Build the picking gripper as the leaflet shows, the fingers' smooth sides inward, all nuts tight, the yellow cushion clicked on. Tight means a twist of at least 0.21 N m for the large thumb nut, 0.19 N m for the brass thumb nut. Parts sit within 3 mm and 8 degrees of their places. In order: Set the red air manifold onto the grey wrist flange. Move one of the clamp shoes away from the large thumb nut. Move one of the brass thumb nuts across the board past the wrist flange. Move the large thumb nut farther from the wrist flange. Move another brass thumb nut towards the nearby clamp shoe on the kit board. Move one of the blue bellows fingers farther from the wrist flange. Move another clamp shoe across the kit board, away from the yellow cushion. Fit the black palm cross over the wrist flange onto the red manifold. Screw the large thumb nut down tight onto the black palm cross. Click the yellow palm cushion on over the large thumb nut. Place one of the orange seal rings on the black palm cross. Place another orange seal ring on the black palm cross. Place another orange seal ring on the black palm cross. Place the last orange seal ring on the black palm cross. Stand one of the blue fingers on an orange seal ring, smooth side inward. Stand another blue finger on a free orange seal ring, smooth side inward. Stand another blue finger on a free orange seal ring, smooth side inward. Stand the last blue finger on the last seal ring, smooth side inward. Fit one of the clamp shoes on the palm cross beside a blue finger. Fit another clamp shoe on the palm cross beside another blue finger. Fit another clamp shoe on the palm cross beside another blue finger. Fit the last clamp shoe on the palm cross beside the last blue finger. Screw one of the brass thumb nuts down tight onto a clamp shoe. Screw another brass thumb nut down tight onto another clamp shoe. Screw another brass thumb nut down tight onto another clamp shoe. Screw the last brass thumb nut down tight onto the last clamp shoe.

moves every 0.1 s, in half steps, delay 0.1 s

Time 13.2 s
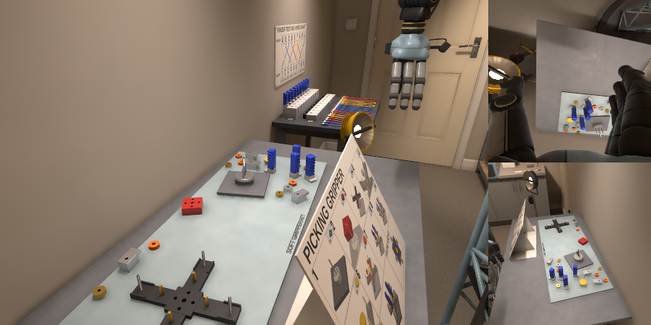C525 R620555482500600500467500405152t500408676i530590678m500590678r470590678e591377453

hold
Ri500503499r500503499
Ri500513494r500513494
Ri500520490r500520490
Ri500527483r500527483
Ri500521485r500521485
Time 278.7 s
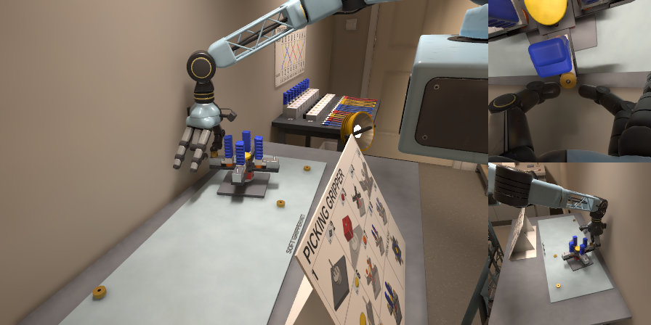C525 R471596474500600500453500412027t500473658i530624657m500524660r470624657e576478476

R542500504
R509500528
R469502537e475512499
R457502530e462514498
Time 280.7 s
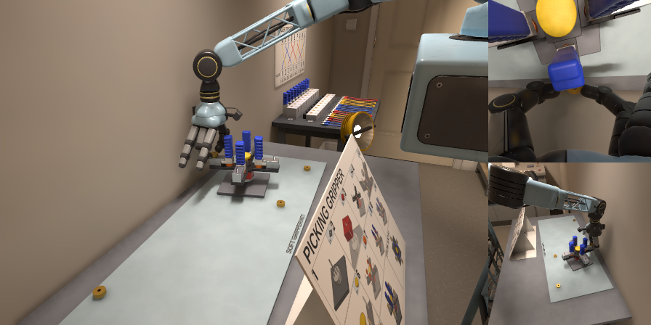C525 R473596477500600500453500411029t500473658i530624657m500526661r470624657e578478476

R531500463e525490501
R549498480e547490503
R542500504e539496505
R509496528e510498503
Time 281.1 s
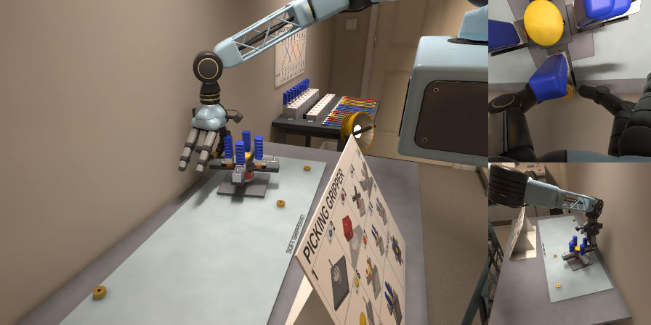C525 R477596472500600500453500412028t500472658i530624657m500524660r470624657e581478476

R470502535e475510499
R455500524t500498500m500503500e463514499
R471500506e473506498
R496498488500484500500e491498499
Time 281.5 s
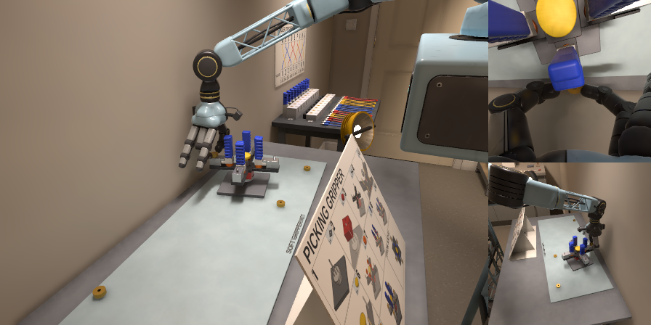C525 R473595477500600500453500411030t500473658i530624657m500527661r470624657e578478476

R508494486502452501500e504494500
R508488491502428501500e509492501
R511490493500418500500
R509492496500434500500t500505500m500496500e507492500
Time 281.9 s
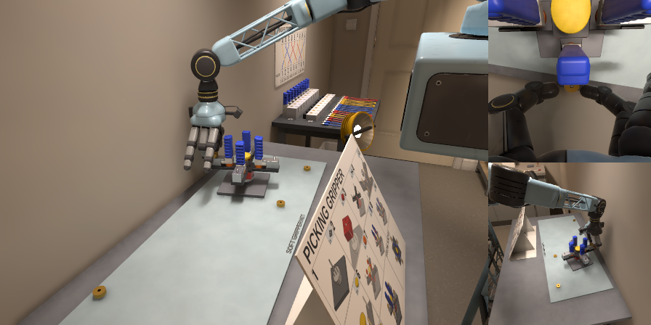C525 R474595475500600500480500402032t500471658i530624657m500527660r470624657e579477476

R505496499500466500500t500506500m500495500
Rm500495500
Rt500503500m500495500
Rt500502500m500495500
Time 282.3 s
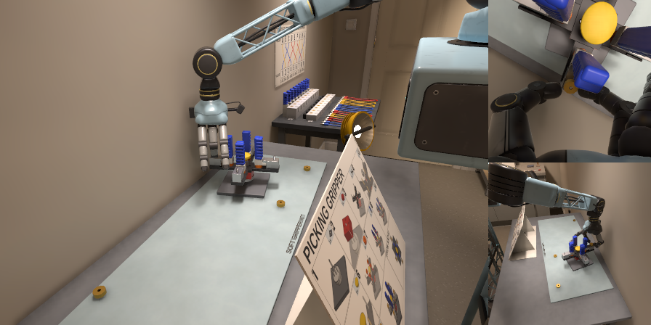C525 R475593474500600500511500401023t500476658i530624657m500523660r470624657e580476476

Rt500503500m500495500
Rt500503500m500500499
Rt500504499m500500499
Rt500504499
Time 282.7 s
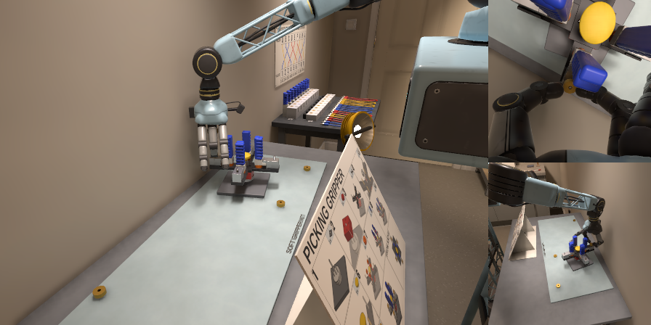C525 R475593474500600500510500401018t500479658i530624657m500520660r470624657e580476476

Rt500504500
Rt500501500
Rt500503497i500497502m500491496r500497502
Rt500509494i500493506m500482491r500493506
Rt500513491i500492506m500475486r500492506
R500500500500518500500t500514491i500492506m500476486r500492506
R500500500500550500500t500515491i500492506m500475486r500492506e500498500
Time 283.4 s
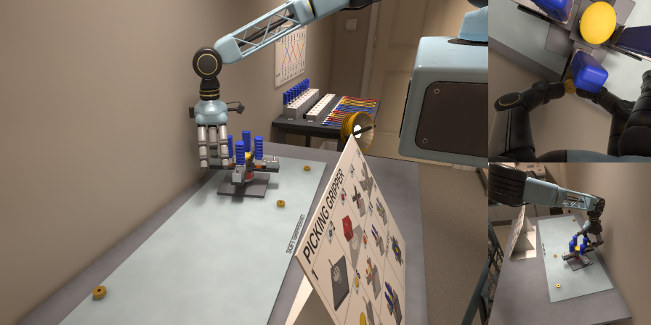C525 R475593474500600500510500401016t500481658i530618662m500520660r470618662e580476476

R500500500500574500500i500492505r500492505e499502502
R500500500500584500500i500492505r500492505e500504500
R500500500500586500500i500492505r500492505
R500500500500584500500i500492505r500492505e500504500
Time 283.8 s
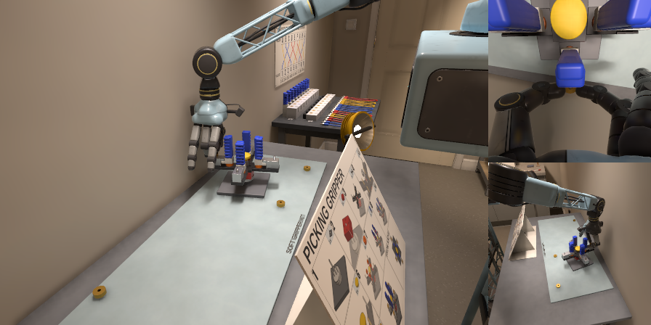C525 R475593474500600500466500406015t500481658i530608669m500520661r470608669e579476476

R498500499498566499500i500492505r500492505
R497500501499534502500i500492504m500476485r500492504
hold
R497500501500500500500
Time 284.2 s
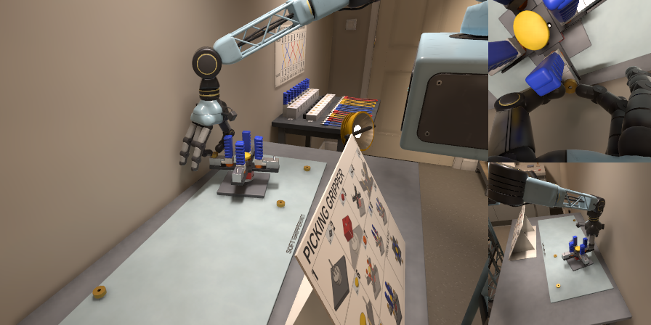C525 R475593474500600500428500431015t500481659i530599675m500520661r470599675e579476476

Ri500498501r500498501
hold
Rt500508495m500487493
Rt500501500i500501500m500499500r500501500
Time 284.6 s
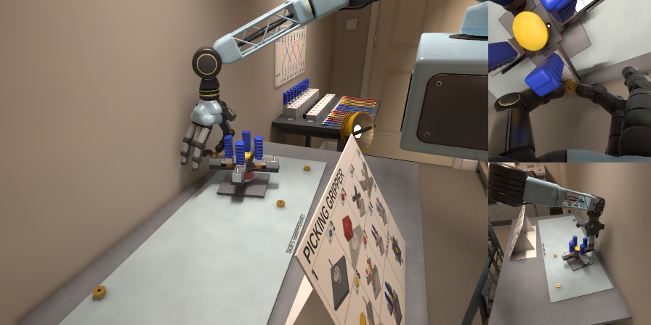C525 R475593474501600500428501431015t500481659i530595676m500520660r470595676e579476476

Rt500499500m500501500
Rt500499500
R500500500t500498500m500502500
Rm500502500
Rt500494500i500502499m500505500r500502499
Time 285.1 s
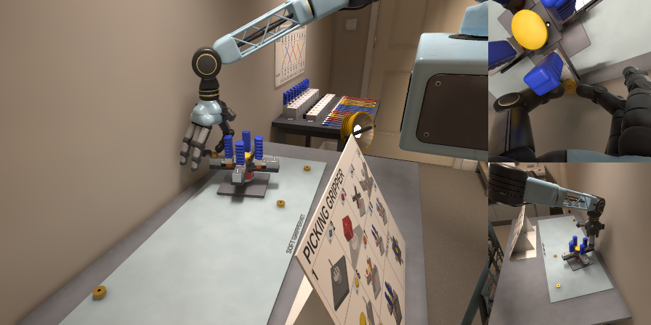C525 R475594474500600500428500431018t500480659i530596676m500521661r470596676e579476476

R500500500t500491500i500514492m500507500r500514492
Rt500493499i500517490m500505499r500521487
Ri500516490r500520487
Ri500514489r500513490
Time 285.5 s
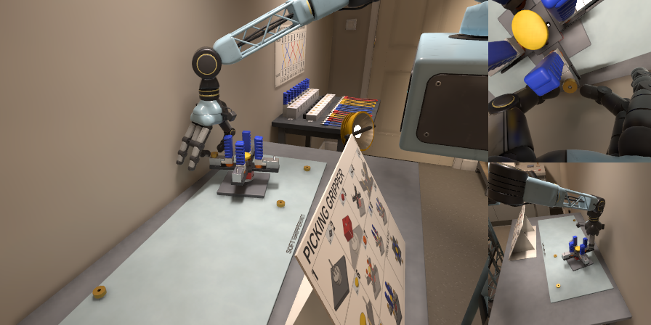C525 R475594474500600500428500431031t500472658i530610668m500527660r470612667e579476476

Ri500511491r500508493
Ri500508493m500499500r500505496
Rr500503497
R500500500500486500500i500502498r500505496
